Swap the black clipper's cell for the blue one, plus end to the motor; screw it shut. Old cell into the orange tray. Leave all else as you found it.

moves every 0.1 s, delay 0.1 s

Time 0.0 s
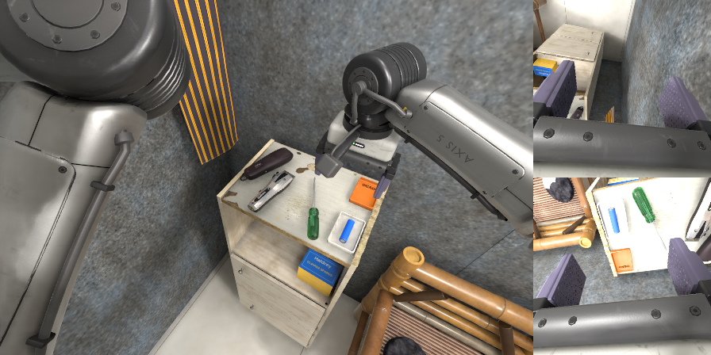C547 R538585328500600500414500552094e576553257 L392561291500600500414500552094e473519300 E531547

hold
E490503
E465511
E432522
E401532
E382538
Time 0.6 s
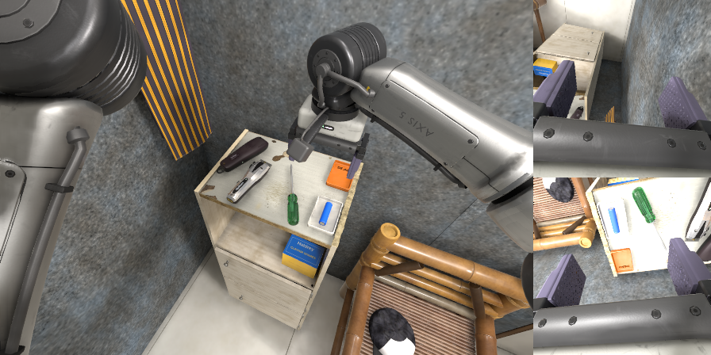C553 R509583335500600500403500525094e565552278 L379560259500600500403500525094e454517291 E515552

E381539
E399533
E433522
hold
hold
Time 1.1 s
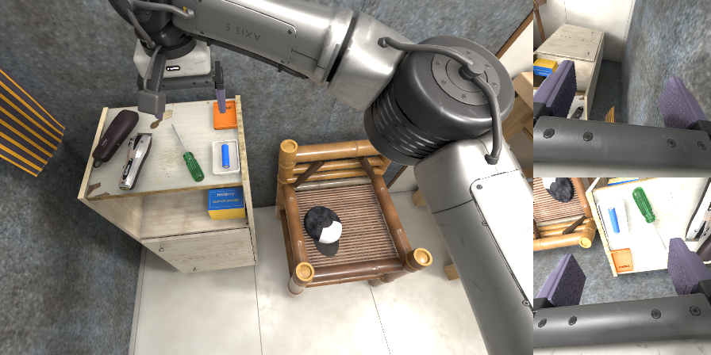C561 R465581331500600500401500483094e540549302 L379557208500600500401500483094e434514268 E490560

hold
hold
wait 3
R500498500 L500498500
R500494500e500494500 L500494500e500494500
R500488500e500488500 L500488500e500488500
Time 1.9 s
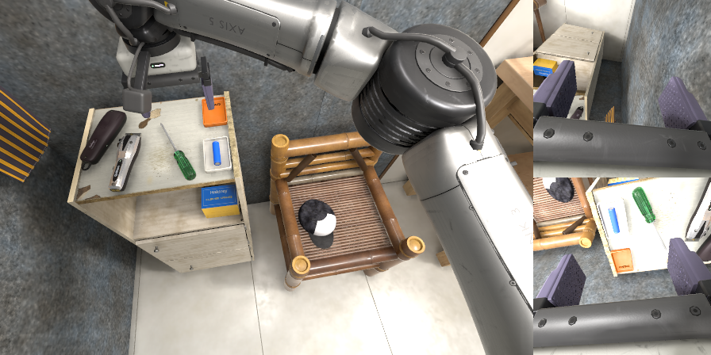C561 R465581331500600500402500483094e540548302 L379557207500600500402500483094e434514267 E490560

R500483500e500482500 L500483500e500482500
R500479500e500480500 L500479500e500480500
R500475500e499477499 L500475500e501478499
R500475500e499478499 L500475500e501479499
R500479500e500480500 L500479500e500480500
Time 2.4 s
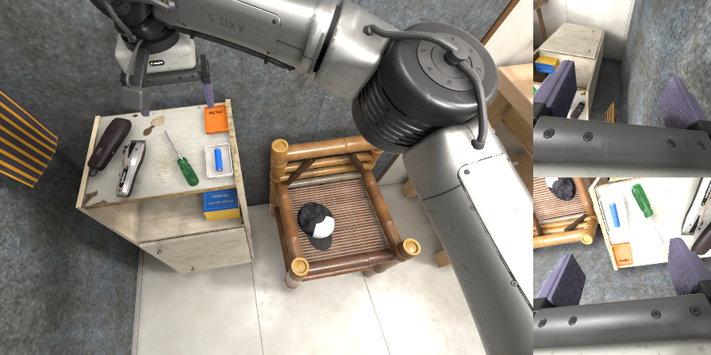C561 R465579330500600500402500483094e539548302 L379555207500600500402500483094e434514267 E490560

R500480500e500480500 L500480500e500480500
R500481500e500480500 L500481500e500480500
R500481501e500480500 L500481500e500480500
R500480500e500480500 L500480500e500480500
R500480500e500480500 L500480500e500480500
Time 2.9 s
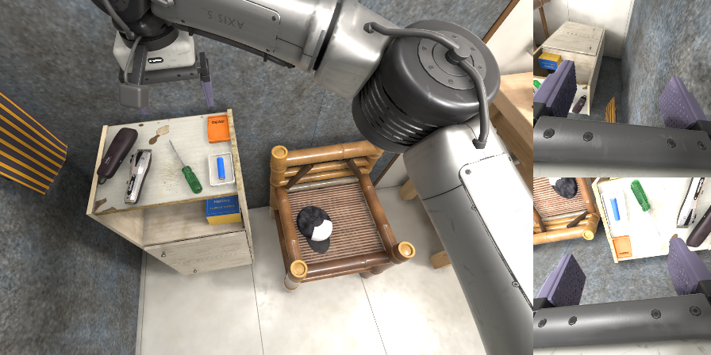C561 R465579331500600500402500483094e539547302 L379555207500600500402500483094e434513267 E490560

R500480500e500480500 L500481500e500480500
R500481500e500481500 L500481500e499480501
R500480500e500479500 L500479500e499479501
R500479500e500478500 L500478500e500478500
R500478500e500478500 L500478500e500478500
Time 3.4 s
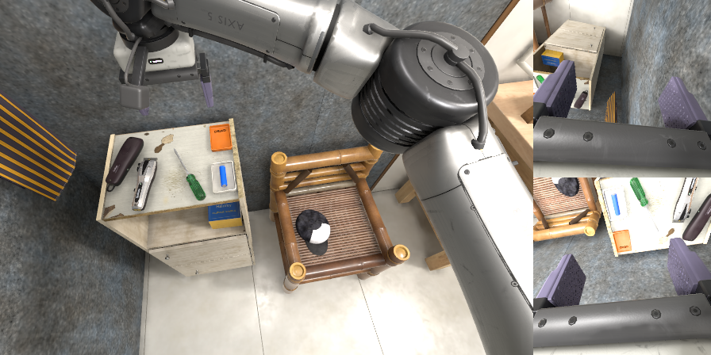C561 R464579331500600500402500483094e539548302 L379555207500600500402500483094e434514267 E490560

R500478500e500479500 L500479500e500479500
R500479500e500479500 L500479500e500479500
R500479500e500479500 L500479500e500479500
R500479500e500479500 L500479500e500479500
R500479500e500479500 L500479500e500479500
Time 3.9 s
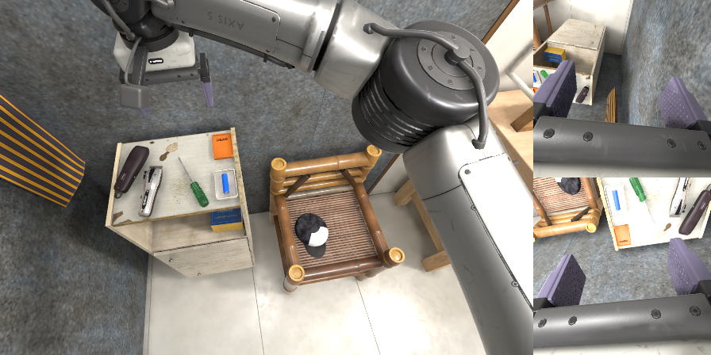C561 R464579331500600500402500483094e539548302 L379555207500600500402500483094e434514267 E490560

R500479500e500479500 L500479500e500479500
R500480500e500479500 L500480500e500479500
R500483500e501481501 L500483500e499480501
R500488500e501485501 L500488500e499484501
R500493500e501492501 L500494500e499491501
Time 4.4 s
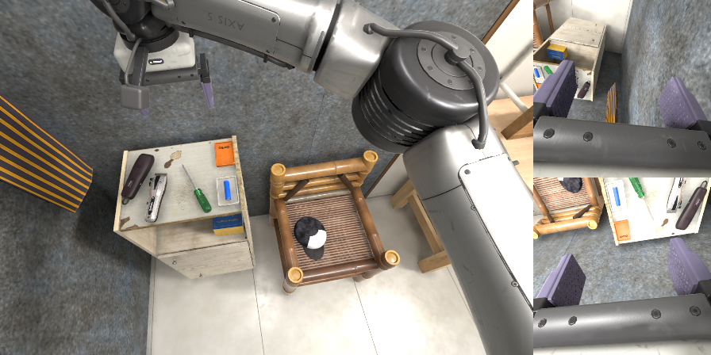C561 R464581331500600500402500483094e540549302 L379557207500600500402500483094e434514267 E490560

R500498500
hold
L500499500
hold
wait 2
R499501499499501501500
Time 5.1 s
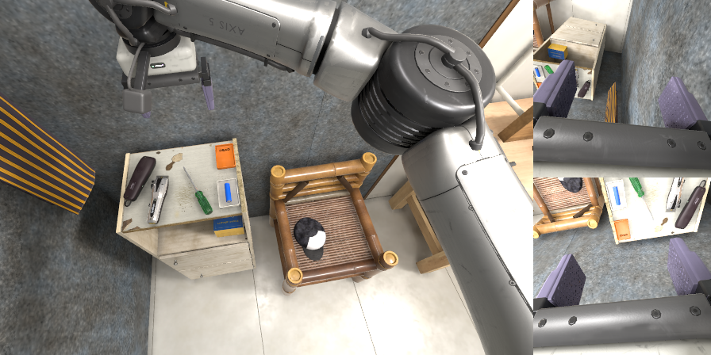C561 R464581331500600500402500483094e540549302 L379557207500600500402500483094e434514268 E490560

R497503497498503503500
R494505496497505505500e503502501
R492507494495507506500e503502501
R489509492493509508500e504504502
R487510489491512510500e507506503
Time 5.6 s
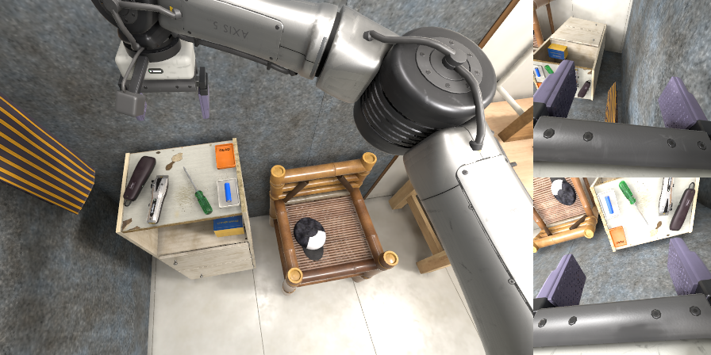C561 R461584328490599493401490493094e541551303 L379557207500600500402500483094e434514267 E490560

R486511488489514511500e506508504
R484511486486517511500e508510503
R482510484483520512500e508512504
R481508482480522513500e511511504
R481507482477525513500e512514505
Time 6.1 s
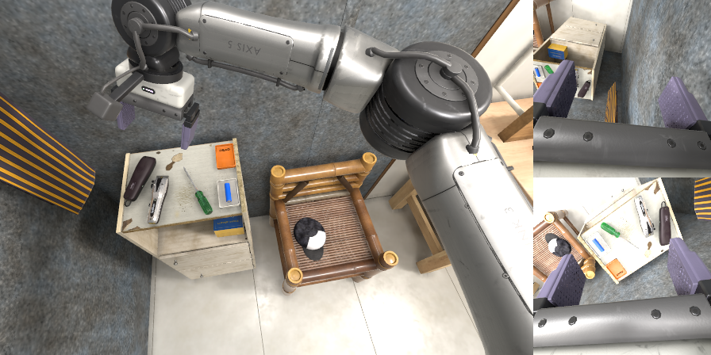C561 R451590319461588473411472536094e545556305 L379557207500600500402500483094e434514268 E490560

R481504483473527511500e512514504
R480502483469529510500e511515504
R481500485464531509500e512516504
R483498489460533508500e514517504
R486497494457534506500e517516503
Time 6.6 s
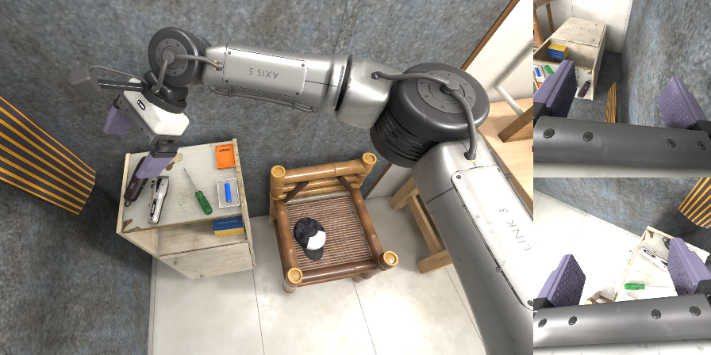C561 R442591312432560458445496583094e552564307 L379558207500600500402500483094e434515268 E490560

R488497499453534504500e517517502
R491498505449534502500e515520502
R494501511445534501500e517521501
R498506517443534500500
R502514522441534498500
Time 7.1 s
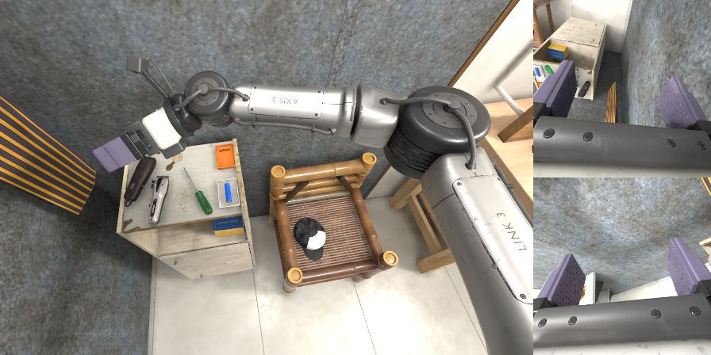C561 R438593317405519476502581558094e560575307 L379558207500600500402500483094e434515268 E490560

R507522525439534498500
R512528526439534498500
R517537526439534498500
R522545524440535497500
R528553519441535497500
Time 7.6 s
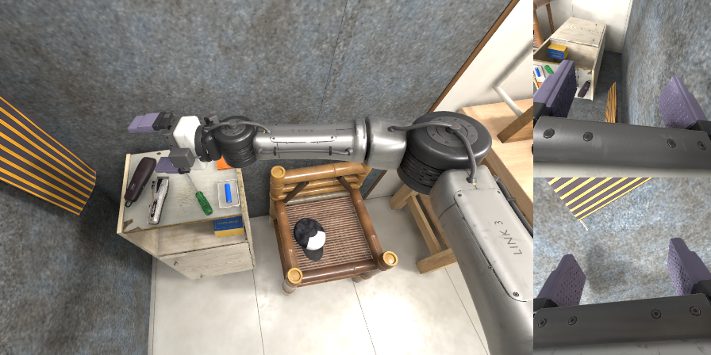C561 R445609329403519515511590457094e569585306 L379558207500600500402500483094e433515268 E490560

R533558514443536497500e516516497
R537562506445537496500
R541562499448537495500e515514496
R544562491452536493500e515513495
R546560484457536491500e513512495
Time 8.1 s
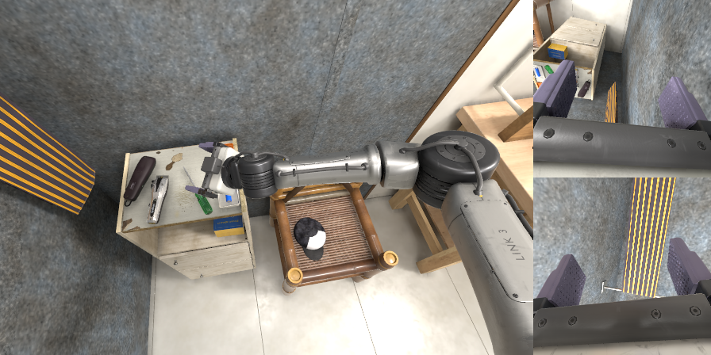C561 R465639331427556539464516408094e578592304 L379557207500600500402500483094e434514267 E490560

R547556477461535490500e513511495
R547551472464534489500e512511495
R546544470468532488500e511510495
R544538467472530487500e510509495
R542532466476528486500e509508495
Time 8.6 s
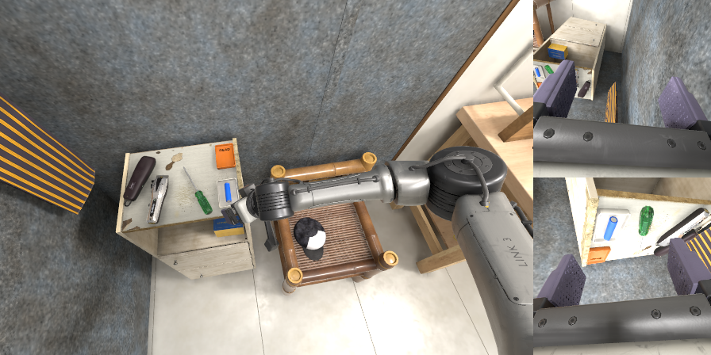C561 R490665316463589527416481449094e584598301 L379557207500600500402500483094e434514267 E490560

R539526467480525486500e508508495
R534520470483521487500e507507496
R530515473486518488500e507506496
R526511476489515489500e506505497
R521508480491511491500e504503498
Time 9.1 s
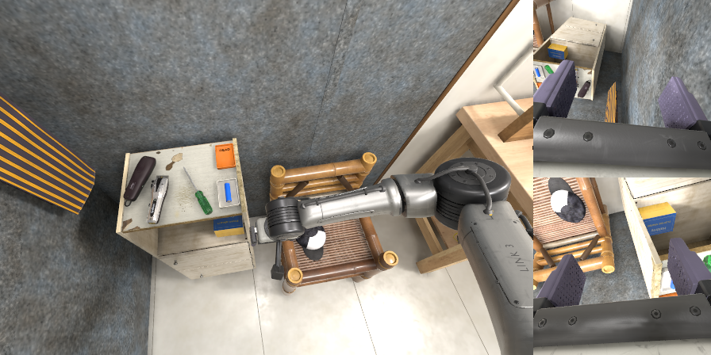C561 R507675300492599507401493489094e588602299 L379557207500600500402500483094e434514268 E490560

R516505485493508493500
R511503490496506495500
R506502495498503497500
R502501498499501499500
hold
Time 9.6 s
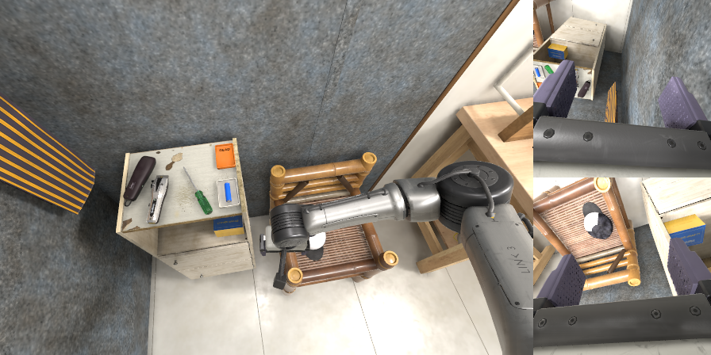C561 R513676295500600500400500499094e590603298 L379557207500600500402500483094e434514267 E490560

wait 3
L500500499499501500500
L500501497498501500500e497503503
L501501496498502500500e495506504
L501501495497503500500e494509505
L501501494496504500500e494511506
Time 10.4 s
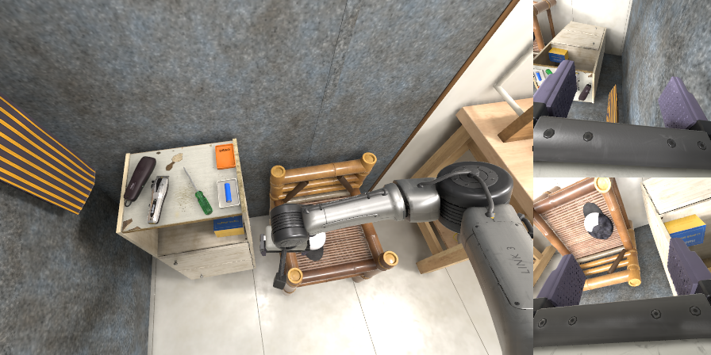C561 R513677295500600500400500499094e590603298 L379557205500600497401499486094e432517269 E490560

L501501493495504499500e492512506
L502500492494505499500e491514507
L502500491493506499500e490517508
L503500490493506499500e489519509
L503499489492507499500e487523509
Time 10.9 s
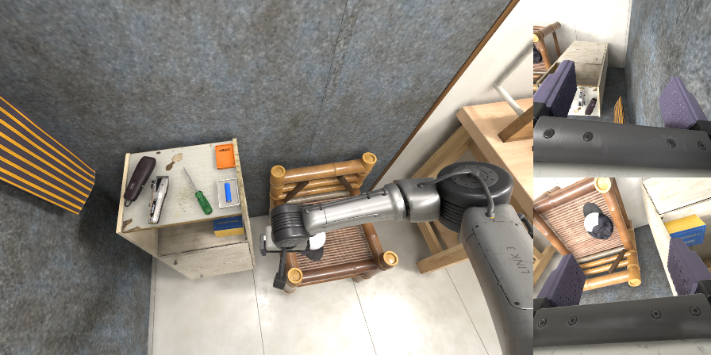C561 R513677295500600500400500499094e590603298 L380558201500599486400500495094e427525273 E490560

L504498488491508498500e487524509
L505498488490508497500e486527509
L506497488489509497500e485529508
L507495488488509496500e484532508
L507494488487510495500e484533506
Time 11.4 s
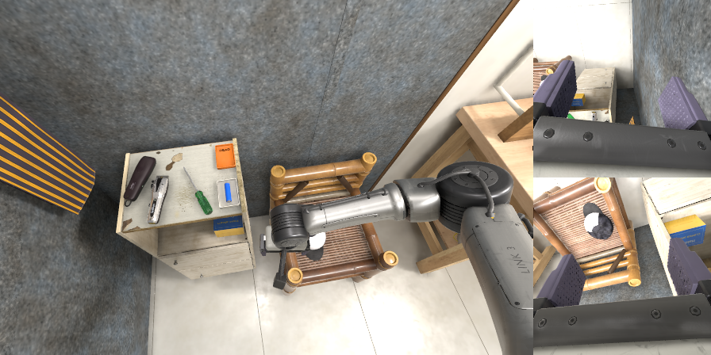C561 R513677295500600500400500499094e590603298 L383556195501595468401505511094e420539277 E490560

L508493489487510495500e483536505
L510491491486511494500e484539504
L511489492486511493500e481542502
L512488494485511492500e481543499
L512488496484511491500e483543497
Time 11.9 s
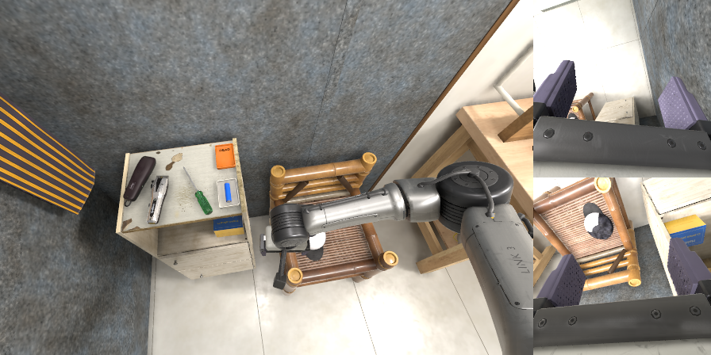C561 R513677295500600500400500499094e590603298 L388551190503583444406521527094e411559279 E490560

L513487498483511489500e483544495
L514486500482511488500e481546490
L515486504482510487500e481548487
L516486507482510485500e481548484
L517487510481509484500e483547481
